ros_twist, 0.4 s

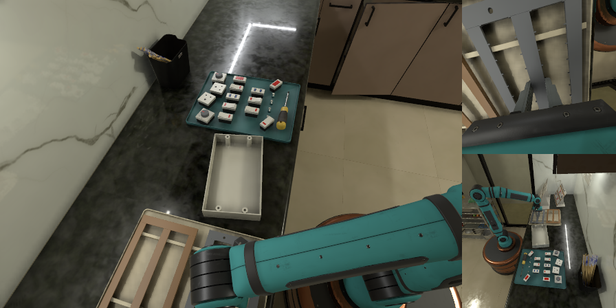R 551 92 27, 0 0 -100, -98 20 0, 26. Base. Camera 513 157 692, 6 -57 -82, -100 -6 -3

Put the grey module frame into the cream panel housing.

twist: {linear: {x: 0.000, y: 0.000, z: 0.056}, angular: {x: 0.00, y: 0.00, z: 0.00}}
gripper: {position: 0.000}
cmd_vel: {linear: {x: 0.000, y: 0.000}, angular: {z: 0.000}}
